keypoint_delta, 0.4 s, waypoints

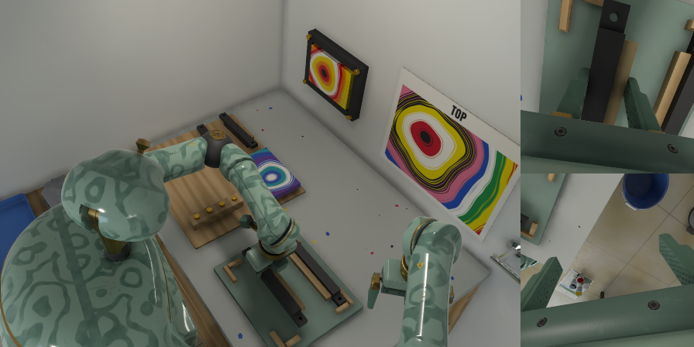R 273 865 451, -1 100 -1, 98 1 -19, 110. L 13 1038 644, -12 98 17, 82 0 57, 39. Base. Camera 1118, 0 74 68, 100 0 0

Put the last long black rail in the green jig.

R500500500500500499500500500 L485510491465500480529500524
